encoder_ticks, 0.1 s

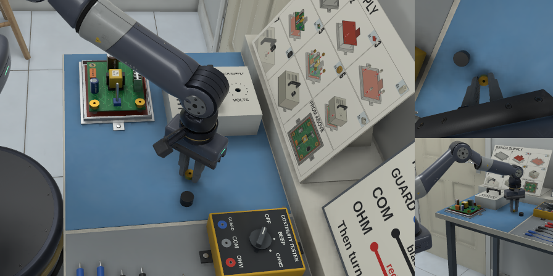R joints 16 60 48 0 73 -84, 649 -170 20, 0 1 -100, -92 38 0, 19. Torso joints 460. Base. Camera 654 -847 886, 1 67 -74, 98 12 13
2233,2727,2589,2052,2875,1095,19,460,0,0,2048

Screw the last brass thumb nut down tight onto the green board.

2222,2670,2642,2052,2881,1027,0,460,0,0,2048
